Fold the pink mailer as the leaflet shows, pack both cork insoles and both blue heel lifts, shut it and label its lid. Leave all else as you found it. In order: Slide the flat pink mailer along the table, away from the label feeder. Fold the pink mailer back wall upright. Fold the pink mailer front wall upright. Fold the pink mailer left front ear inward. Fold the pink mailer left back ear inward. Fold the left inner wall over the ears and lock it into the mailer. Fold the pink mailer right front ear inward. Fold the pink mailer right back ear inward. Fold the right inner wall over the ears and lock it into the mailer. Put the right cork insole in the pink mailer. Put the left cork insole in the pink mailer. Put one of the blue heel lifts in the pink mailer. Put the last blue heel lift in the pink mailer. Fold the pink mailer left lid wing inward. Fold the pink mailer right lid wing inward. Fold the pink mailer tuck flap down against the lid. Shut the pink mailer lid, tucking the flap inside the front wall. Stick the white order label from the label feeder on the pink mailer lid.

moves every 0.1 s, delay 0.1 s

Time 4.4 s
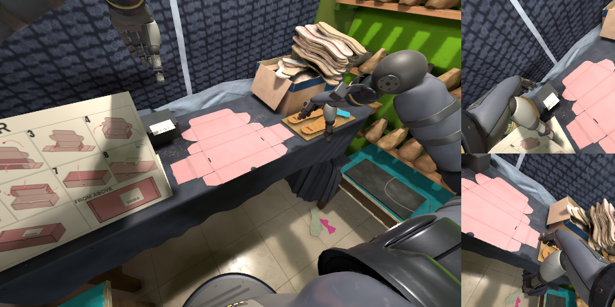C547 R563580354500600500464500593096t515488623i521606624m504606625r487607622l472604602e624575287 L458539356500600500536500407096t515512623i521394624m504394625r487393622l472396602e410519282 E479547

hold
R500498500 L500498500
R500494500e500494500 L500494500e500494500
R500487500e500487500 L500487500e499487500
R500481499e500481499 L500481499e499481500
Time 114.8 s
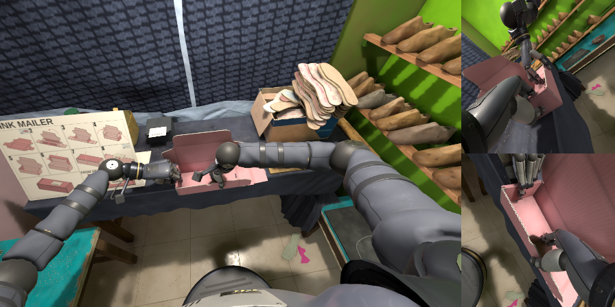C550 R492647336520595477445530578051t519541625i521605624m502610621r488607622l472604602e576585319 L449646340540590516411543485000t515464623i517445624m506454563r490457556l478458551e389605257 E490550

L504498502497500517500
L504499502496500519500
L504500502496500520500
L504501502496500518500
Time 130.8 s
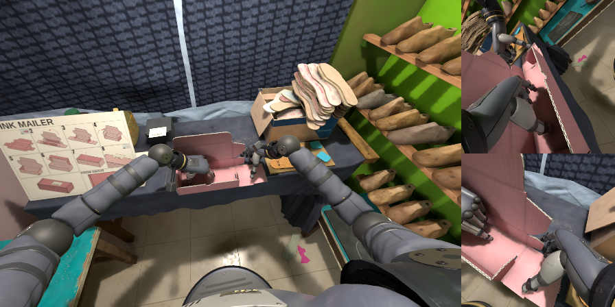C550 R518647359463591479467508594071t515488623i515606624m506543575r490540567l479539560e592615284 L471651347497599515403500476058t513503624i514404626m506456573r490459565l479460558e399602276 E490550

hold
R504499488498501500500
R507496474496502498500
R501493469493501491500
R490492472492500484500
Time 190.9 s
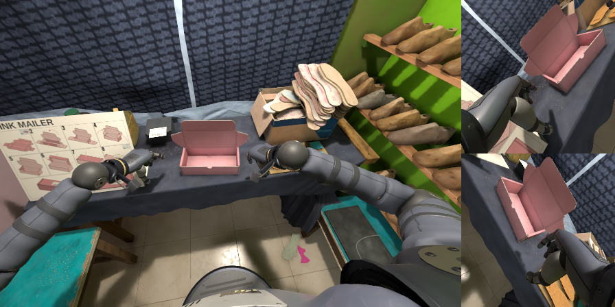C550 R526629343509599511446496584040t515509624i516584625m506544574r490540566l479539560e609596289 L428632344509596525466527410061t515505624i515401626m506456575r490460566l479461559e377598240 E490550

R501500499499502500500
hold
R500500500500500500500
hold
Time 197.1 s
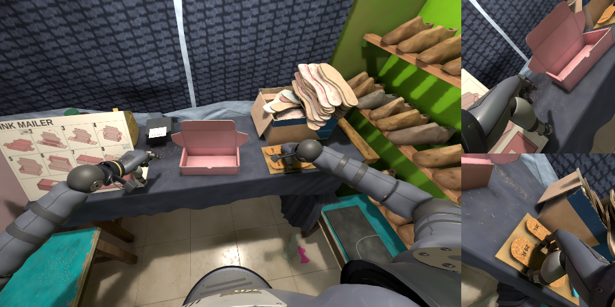C550 R561649365514599502485500599032t515514624i515577625m506544566r491540558l479540553e615594283 L427631344509596525469527409061t515505624i515401626m506456575r490460566l479461559e377598239 E490550

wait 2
Rm500501498r500501499l500501499
R500497500
R500492499
R498485496r500501499l500501499
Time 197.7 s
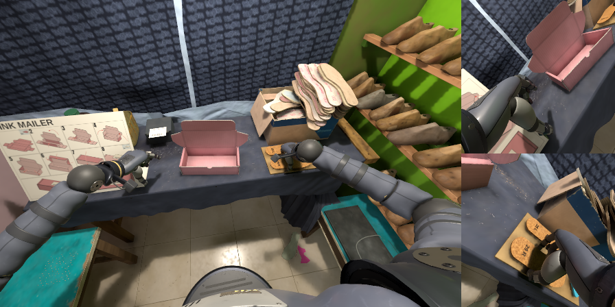C550 R561648365514599502485500599033t515514624i515577625m506545563r490541557l479541552e616593283 L427631344509596525469527409061t515505624i515401626m506456575r490460566l479461559e377598239 E490550

R495478492
R493475489 L500500500
R493476488r499501499
R494483491
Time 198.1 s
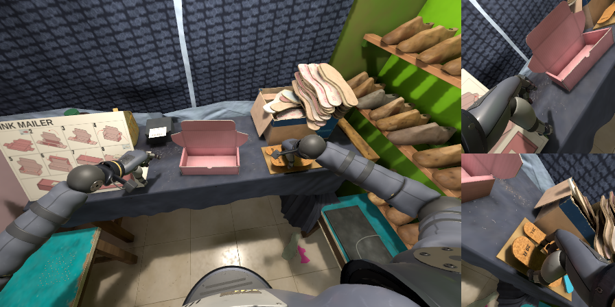C550 R559639362514599502485500599033t515514624i515577625m506545563r490542556l478542551e618590283 L427631344509596525469527409061t515505624i515401626m506456575r490460566l479461559e377598239 E490550

R497492496
hold
hold
R495499500
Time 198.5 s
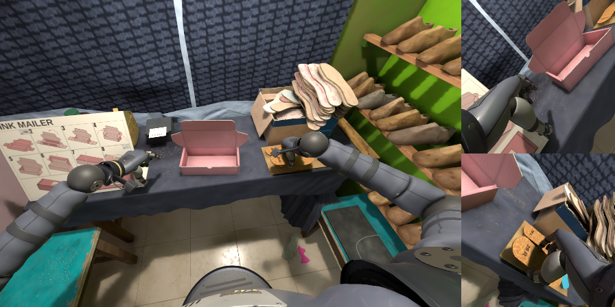C550 R558636360514599502485500599033t515514624i515577625m506545563r490542556l478542551e618590283 L427631344509596525469527409061t515505624i515401626m506456575r490460566l479461559e377598239 E490550

R488497500500501501500e494503507
R479495499500502502500
R471493499499502502500 L500500500
R463492499499502502500
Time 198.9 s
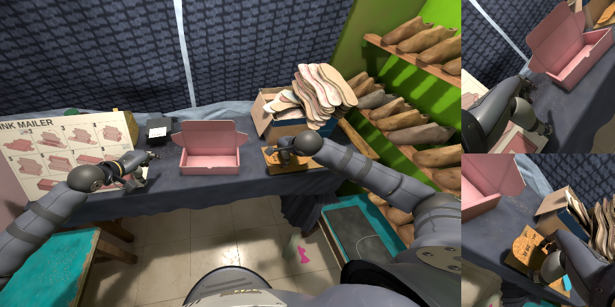C550 R550634360512599501487500599033t515514624i515577625m506545563r490542556l478542551e613593287 L427631344509596525469527409061t515505624i515401626m506456575r490460566l479461559e377598239 E490550

R457491500500503503500
R453492499500504503500
R450492499500504503500
R449494499500503503500e459512522
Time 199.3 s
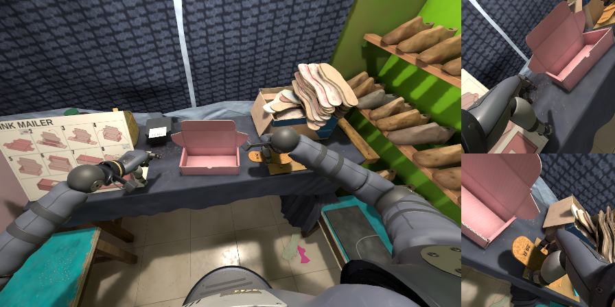C550 R530631359508600500492500600033t515514624i515577625m506545563r490542556l478542551e597601296 L427631344509596525469527409061t515505624i515401626m506456575r490460566l479461559e377598239 E490550

R449496500500502503500
R443498501500502503500t502510499r500501500
R437500503500503503500
R430501505500503503500
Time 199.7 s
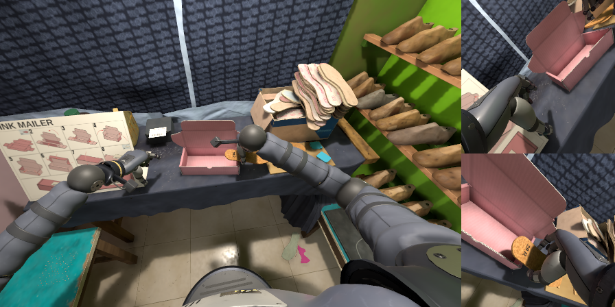C550 R509630360504600500495500600032t515514624i515577625m506545563r490543556l478542551e583604303 L427631344509596525469527409061t515505624i515401626m506456575r490460566l479461559e377598239 E490550

R428502507500502502500e435498516
R438502507500502502500t500509499e444494512
R453503507
R471510506
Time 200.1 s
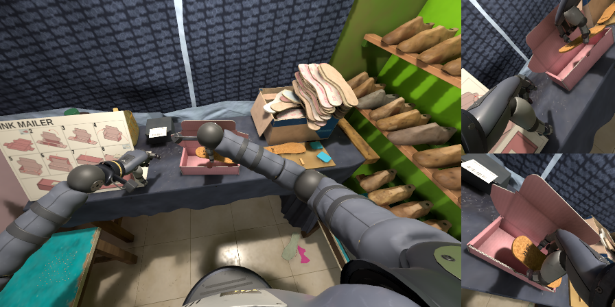C550 R479631363501600499499501600032t516514624i515577625m506545563r490543556l478542551e552604310 L427631344510596525469527409061t515505624i515401626m506456575r490460566l479461559e378598239 E490550

R484516505
R492522504
R495526503
R498526503
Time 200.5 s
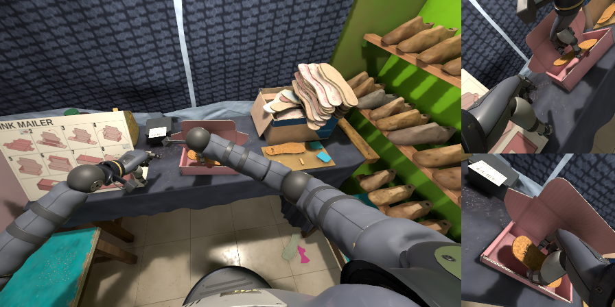C550 R474639365501600500499500600032t516514624i515577625m506545563r490543556l478542551e547605308 L427631344509596525469527409061t515505624i515401626m506456575r490460566l479461559e377598239 E490550

R500524502
R501519502
R500514501
R500508500
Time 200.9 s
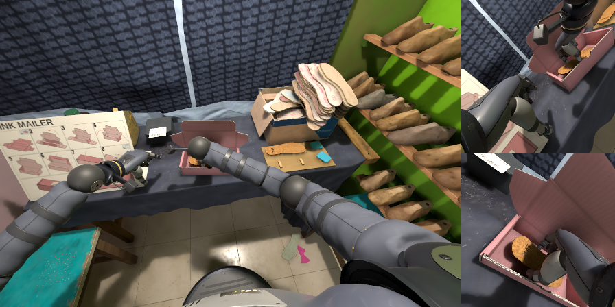C550 R473648366501600500499500600032t516514624i515577625m506545563r490543556l478542551e547607306 L427631344509596525469527409061t515505624i515401626m506456575r490460566l479461559e377598239 E490550

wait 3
Rt500505500i500496500
Rt500501500i500499500
Rt500498500i500501500
Rt500497500i500503500
hold
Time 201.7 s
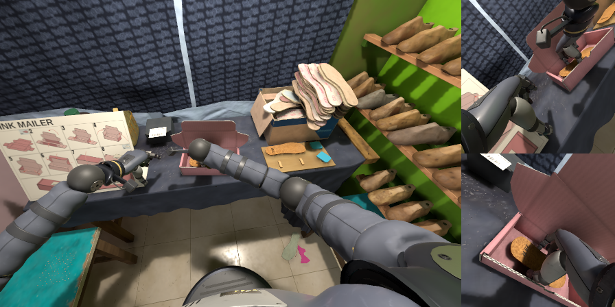C550 R473649366501600500499500600035t516512624i515579626m506545563r490543556l478542551e547608306 L427631344509596525469527409061t515505624i515401626m506456575r490460566l479461559e377598239 E490550

hold
Rt500498500
hold
R500498500t500497500
R500496500
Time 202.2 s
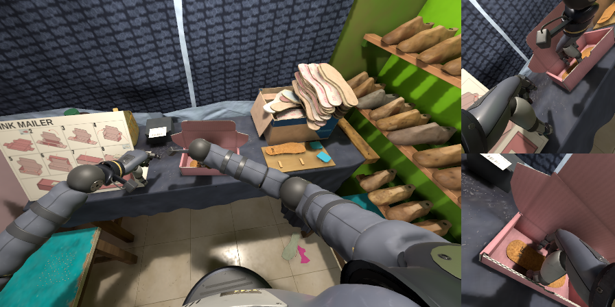C550 R473649366501600500499500600036t516512624i515579626m506545563r490543556l478542551e547608306 L427631344509596525469527409061t515505624i515401626m506456575r490460566l479461559e377598239 E490550

R500495500i500502499
Rt500497499i500503499
hold
Rt500496499
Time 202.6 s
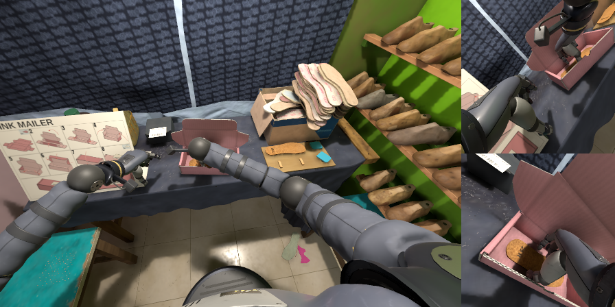C550 R473647366500600500499500600035t516512624i515579625m506545563r490543556l478542551e547607306 L427631344509596525469527409061t515505624i515401626m506456575r490460566l479461559e377598239 E490550

hold
Rt499509501i500493501m500499511r500497510l501497509
R500498500t499512501i500489501
R500497500
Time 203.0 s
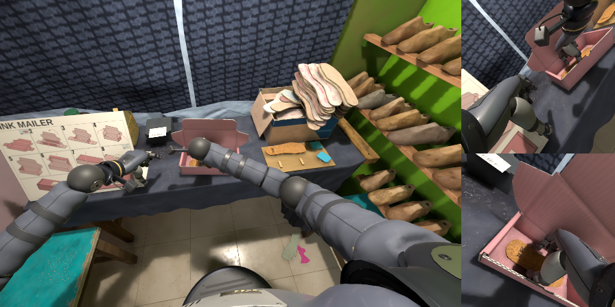C550 R473647366501600500499500600031t516515624i515577625m506544568r490541560l479539555e547607306 L427631344509596525469527409061t515505624i515401626m506456575r490460566l479461559e377598239 E490550

R500495500t500504500r500500503l500500502
R500492500t500503500m500500501e502496504
R500488499t500501499i500496499e502495505
R501484499t500506499i501492498m500500498r500500498l501501498e501495504
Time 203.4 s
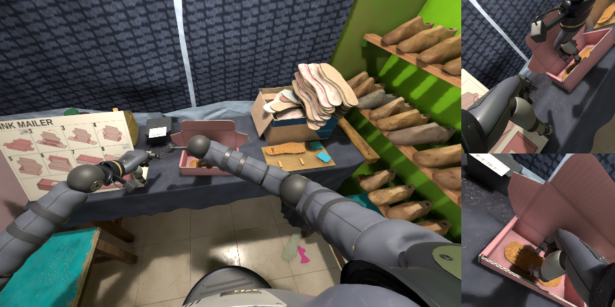C550 R473644366501600500499500600017t515524624i515568626m506544574r490540566l478539560e547606307 L427631344510596525469527409061t515505624i515401626m506456575r490460566l479461559e377598239 E490550

R500480498t500502500i500500499m500500501r501500500l501500500e500495504
R501479496i500503500m500500501r500500501e501495504
R503480494i499505501r500500501l500500501e503497504
R505483493e505498503
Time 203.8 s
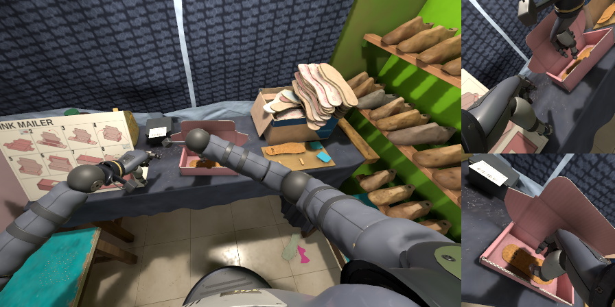C550 R474637365500600500499500600015t515526624i516567625m507544574r490540566l479539559e547604309 L427631344509596525469527409061t515505624i515401626m506456575r490460566l479461559e377598239 E490550

R505486493
R504490495
hold
hold
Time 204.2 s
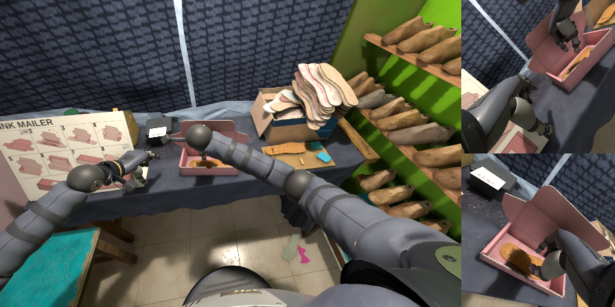C550 R475631362500600500499500600016t515526624i515569625m507544575r490540566l479539560e549604310 L427631344509596525469527409061t515505624i515401626m506456575r490460566l479461559e377598239 E490550

hold
hold
R514500495t500496500i500504500
R531500490500499499500t500487500i500512500
R554500485500498498500t500479500i500520500
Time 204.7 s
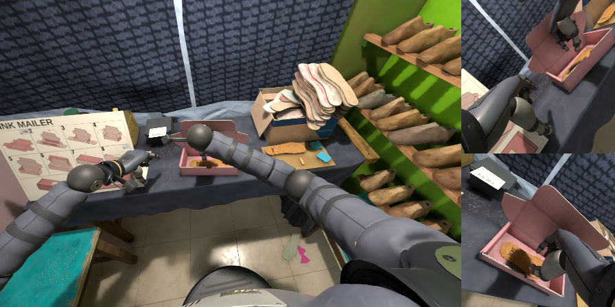C550 R480631361501600500499500600018t515524624i515570625m507544575r490540566l479539560e556605308 L427631344510596525469527409061t515505624i515401626m506456575r490460566l479461559e378598239 E490550

R572500481500497497500t500478500i500521500e568504486
R584500479500496496500
R587500479500495496500t500493500
R580500485499496496500
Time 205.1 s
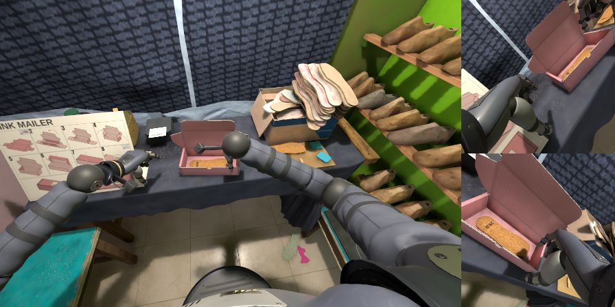C550 R506631354504600501495500600051t515502625i515592626m506544575r490540566l479539560e578606303 L427631344510596525469527409061t515505624i515401626m506456575r490460566l479461559e377598239 E490550

R569500492499497496500e564477473
R556502502500497496500
R546505511500497497500
R541508517500498498500
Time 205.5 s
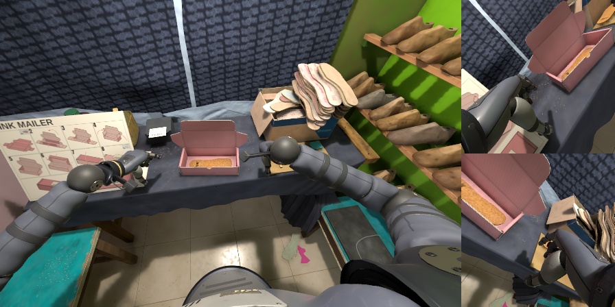C550 R538632351510599501489500599054t515500625i515593626m506544575r490540566l479539560e609596289 L427631344510596525469527409061t515505624i515401626m506456575r490460566l479461559e377598239 E490550

R538512520500498498500
R534513521500498498500
R529512519
R521509515501499499500
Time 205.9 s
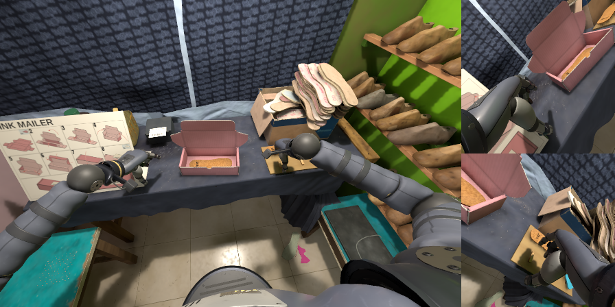C550 R552636358513599501486501599054t515500625i515593626m506544575r490540566l479539560e615592285 L427631344509596525469527409061t515505624i515401626m506456575r490460566l479461559e377598239 E490550

R513507510
R506504505
hold
hold
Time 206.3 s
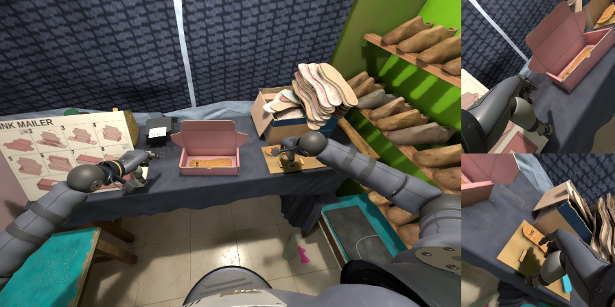C550 R559639363513599502485500599054t515500625i515593626m506544575r490540566l479539560e617590284 L427631344509596525469527409061t515505624i515401626m506456575r490460566l479461559e377598239 E490550

R500503508
R500507516
R500510525
R500511531
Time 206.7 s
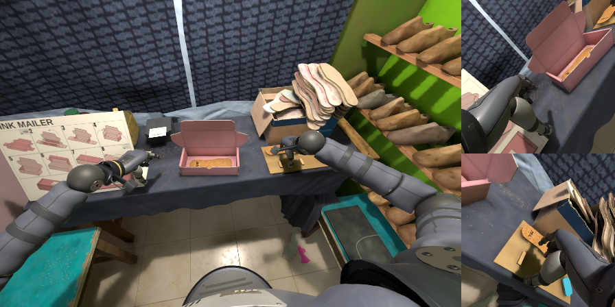C550 R559641367514599502485500599054t515500625i515593626m506544575r490540566l479539560e614592287 L427631344509596525469527409061t515505624i515401626m506456575r490460566l479461559e377598239 E490550

R500510533
R499508531
R499509521e487502512
R500510511
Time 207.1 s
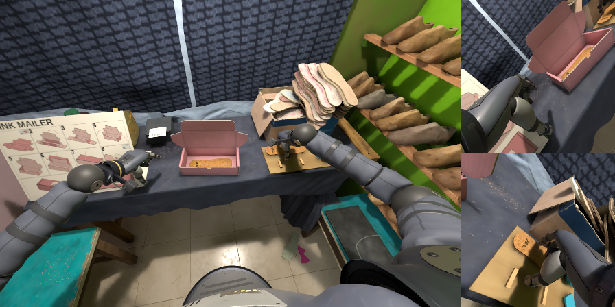C550 R559645381513599501485501599054t515500625i515593625m506544575r490540566l479539560e607595293 L427631344509596525469527409061t515505624i515401626m506456575r490460566l479461559e377598239 E490550

R500509505
R500507503
R500504501
hold
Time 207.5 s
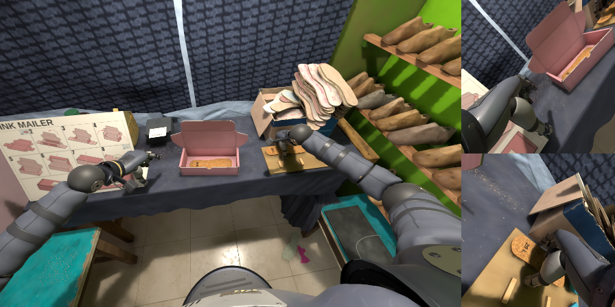C550 R559649383514599502485500599054t515500625i515593625m506544575r490540566l479539560e605596294 L427631344509596525469527409061t515505624i515401626m506456575r490460566l479461559e377598239 E490550

hold
Rt500503500i500496500
Rt500511500i500488500
hold
Rt500510500i500489500
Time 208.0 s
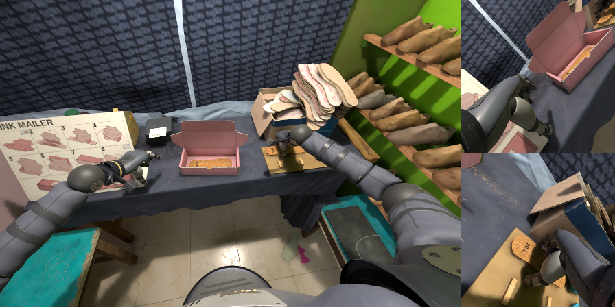C550 R559649383514599502485500599048t515503625i515589626m506544575r490540566l479539560e605596294 L427631344509596525469527409061t515505624i515401626m506456575r490460566l479461559e377598239 E490550

Rt500509500i500489500
Rt500509500i500495500
Rt500498500i500499500
Rt500502499i500496499m500500499r500500499l500500499
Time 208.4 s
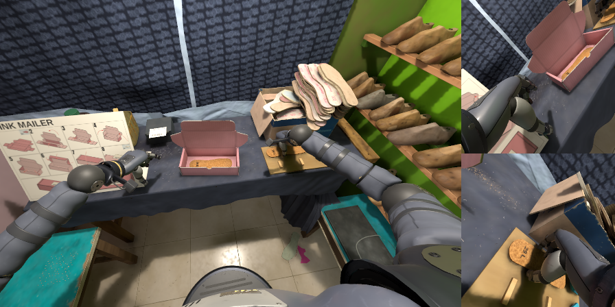C550 R559649383514599502485500599033t515514625i515579626m506544575r490540566l479539560e605596294 L427631344509596525469527409061t515505624i515401626m506456575r490460566l479461559e377598239 E490550

Rt500505499i501490499m500500497r500500497l500500497
Rt501507499i501492499l501500497
Rt501510499i501491499m500500497r500500497
Ri501491499m500500497r500500497l501501497
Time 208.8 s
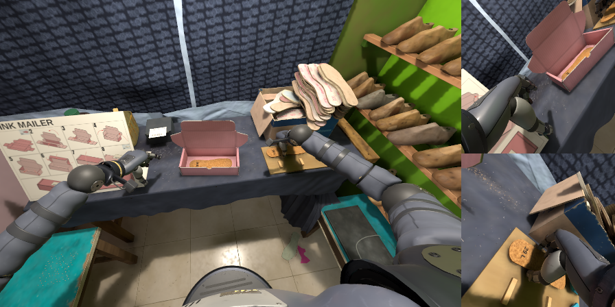C550 R559649383514599502485500599033t515512624i515577625m506544572r490540564l479539557e605596294 L427631344509596525469527409061t515505624i515401626m506456575r490460566l479461559e377598239 E490550

R500500501t500510499m500500497
R499500502m500500497r500500497
R499500502m500500497r500500497l500500498
hold
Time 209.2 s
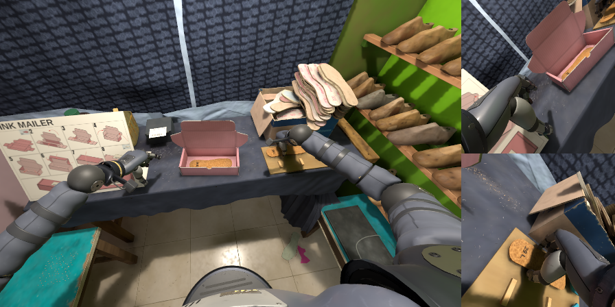C550 R559649384514599502485500599032t515513624i515577625m507544568r490540560l479540554e605596294 L427631344509596525469527409061t515505624i515401626m506456575r490460566l479461559e377598239 E490550

R500500501m500500497r500501497l500500498
hold
Rm500500497l500501498
hold
R500499500m500501498r499501499l500501499
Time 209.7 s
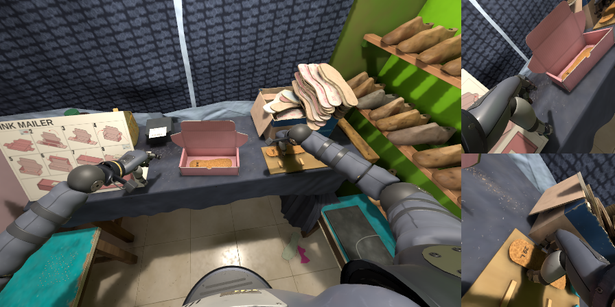C550 R559650384514599502485500599032t515513624i515577625m507544564r490541557l479541552e605596294 L427631344509596525469527409061t515505624i515401626m506456575r490460566l479461559e377598239 E490550

R500495499
R501490497
R501488488
R501487478
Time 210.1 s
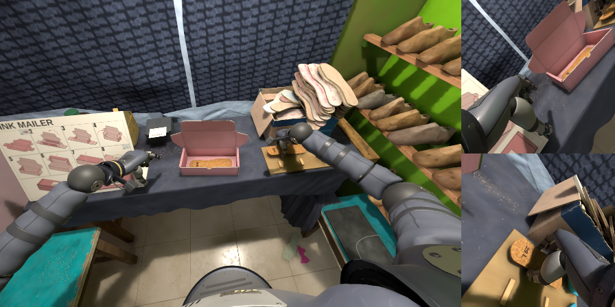C550 R559647383514599502485500599033t515513624i515577625m507545563r490542556l478541551e605595294 L427632344509596525469527409061t515505624i515401626m506456575r490460566l479461559e377598239 E490550

R499486467
R496485461
R494487462
R494490470
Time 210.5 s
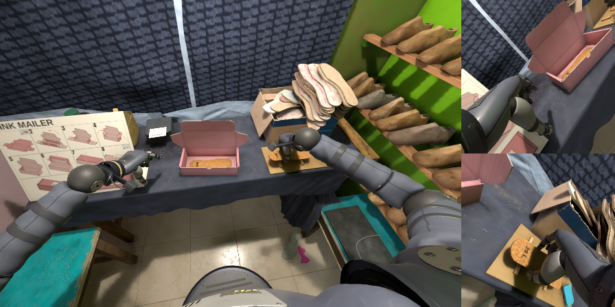C550 R558640367514599502485500599033t515513624i515577625m507545563r490542556l478541551e614592286 L427631344510596525469527409061t515505624i515401626m506456575r490460566l479461559e377598239 E490550

R496495483
hold
hold
R499500500
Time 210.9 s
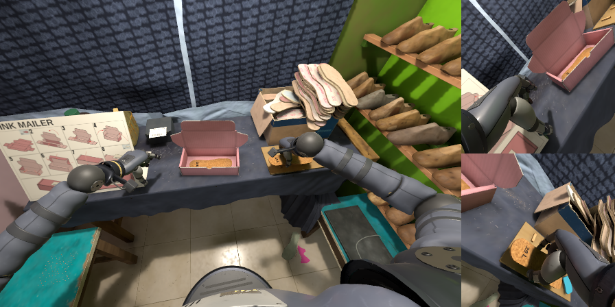C550 R557639362514599502485500599033t515513624i515577625m507545563r490542556l478541551e616591284 L427631344509596525469527409061t515505624i515401626m506456575r490460566l479461559e377598239 E490550

hold
R495498499
R489496498500501500500
R480493497499502501500
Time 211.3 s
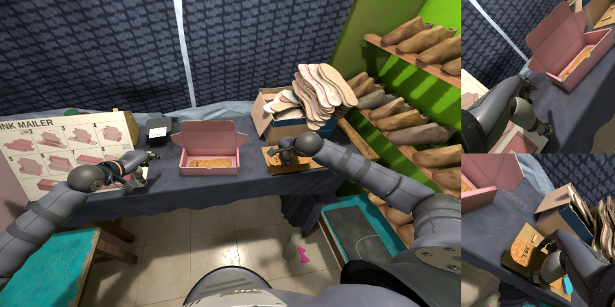C550 R555638362514599502485500599033t515513624i515577625m507545563r490542556l478541551e615592285 L427631344509596525469527409061t515505624i515401626m506456575r490460566l479461559e377598239 E490550

R473490496499502502500e485508513
R465488495500503503500e480510517
R459487495500503503500
R454489495500503503500
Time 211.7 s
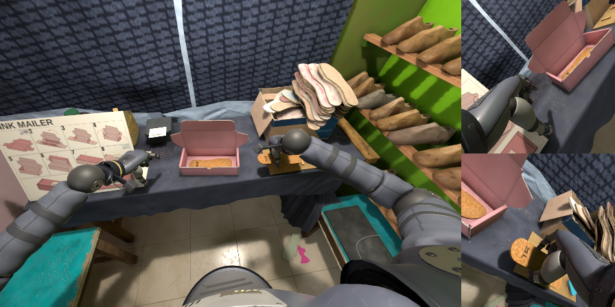C550 R540633360510600501490500599033t515513624i515577625m507545563r490542556l478541551e606597292 L427631344509596525469527409061t515505624i515401626m506456575r490460566l479461559e377598239 E490550

R452490495500503503500
R451492496499503503500
R450494498499503503500
R444498500500503503500
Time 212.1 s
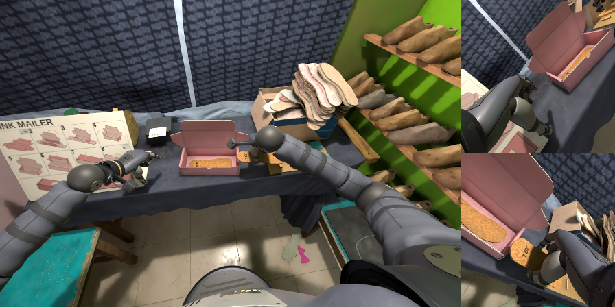C550 R519630359505600500494501600033t515513624i515577625m507545563r490542556l478541551e588603301 L427631344509596525469527409061t515505624i515401626m506456575r490460566l479461559e377598239 E490550

R437500503500503502500e444506519
R430501505500503502500e437501519
R428501507500502503500e435499515
R438502507500502502500e443497510
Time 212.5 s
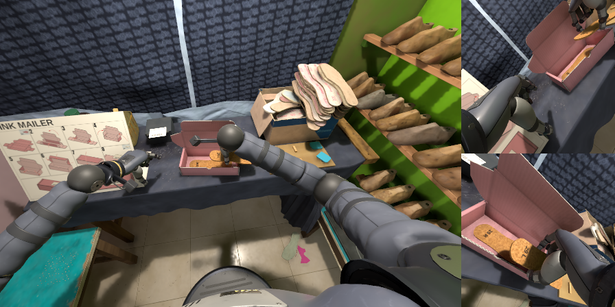C550 R490630361502600499498501600033t515513624i515577625m507545563r490542556l478541551e562605308 L427631344509596525469527409061t515505624i515401626m506456575r490460566l479461559e377598239 E490550

R453503507e456495505
R470509506501501501500e473498501
R484516505
R492523504
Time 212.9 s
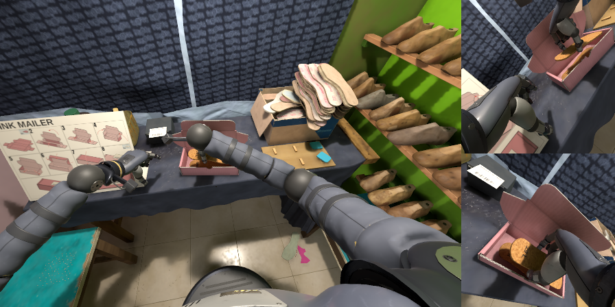C550 R475634364501600500500500600033t515513624i515577625m507545563r490542556l478541551e548604310 L427631344509596525469527409061t515505624i515401626m506456575r490460566l479461559e377598239 E490550

R495526504
R497525503
R500522502
R501517501
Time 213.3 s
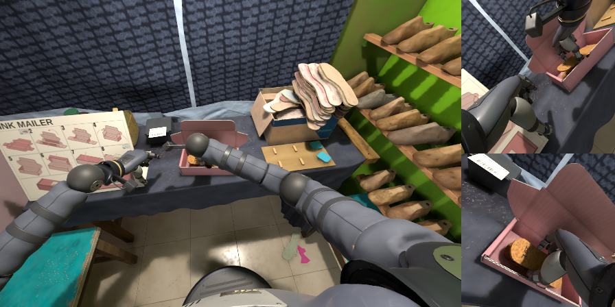C550 R473644365501600500500500600033t515513624i515577625m507545563r490542556l478541551e547606307 L427631344509596525469527409061t515505624i515401626m506456575r490460566l479461559e377598239 E490550

R501512501
R500506500
hold
hold
